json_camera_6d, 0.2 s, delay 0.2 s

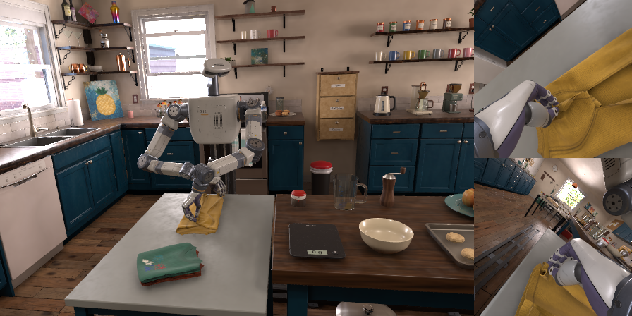R -89 196 1761, 41 88 23, 91 -38 -15, 0, tips 15 48 121, 21 58 126, 5 57 126, -13 50 121, -27 52 109. L -185 271 1468, 29 92 25, 95 -27 -12, 0, tips 18 -48 121, 23 -61 127, 5 -53 125, -12 -50 121, -28 -51 109. Base. Camera 1481, -4 -96 -27
{"right": {"position": [-0.089, 0.196, 1.761], "rotation": [0.044, -0.266, 0.963, 0.911, -0.385, -0.148], "gripper": 0.000, "thumb": [0.015, 0.048, 0.121], "index": [0.021, 0.058, 0.126], "middle": [0.005, 0.057, 0.126], "ring": [-0.013, 0.050, 0.121], "little": [-0.027, 0.052, 0.109]}, "left": {"position": [-0.185, 0.271, 1.468], "rotation": [0.041, -0.268, 0.962, 0.955, -0.273, -0.117], "gripper": 0.000, "thumb": [0.018, -0.048, 0.121], "index": [0.023, -0.061, 0.127], "middle": [0.005, -0.053, 0.125], "ring": [-0.012, -0.050, 0.121], "little": [-0.028, -0.051, 0.109]}, "base": [0.000, 0.000, 0.000]}

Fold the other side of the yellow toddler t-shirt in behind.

{"right": {"position": [-0.088, 0.195, 1.761], "rotation": [0.044, -0.266, 0.963, 0.926, -0.350, -0.139], "gripper": 0.000, "thumb": [0.021, 0.079, 0.101], "index": [0.019, 0.032, 0.114], "middle": [0.005, 0.044, 0.119], "ring": [-0.013, 0.051, 0.121], "little": [-0.027, 0.052, 0.109]}, "left": {"position": [-0.188, 0.271, 1.469], "rotation": [0.041, -0.273, 0.961, 0.960, -0.256, -0.113], "gripper": 0.000, "thumb": [0.021, -0.079, 0.101], "index": [0.019, -0.032, 0.113], "middle": [0.005, -0.042, 0.119], "ring": [-0.012, -0.050, 0.121], "little": [-0.028, -0.051, 0.109]}, "base": [0.000, 0.000, 0.000]}
